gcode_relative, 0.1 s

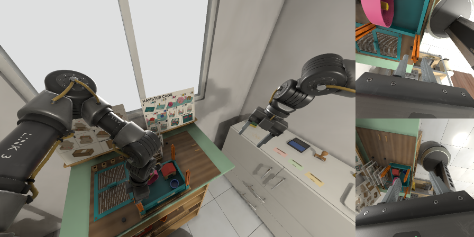R 461 -325 1247, 0 31 -95, -71 -68 -22, 70. L 334 154 1066, -11 26 -96, -91 -42 -1, 32. Base. Camera 136 -5 1626, 78 -4 -63, -5 -100 0

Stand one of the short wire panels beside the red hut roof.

T2 G91 G1 X13.4 Y-0.8 Z4.1 A-0.6 B-0.3 C0.0 S27.3
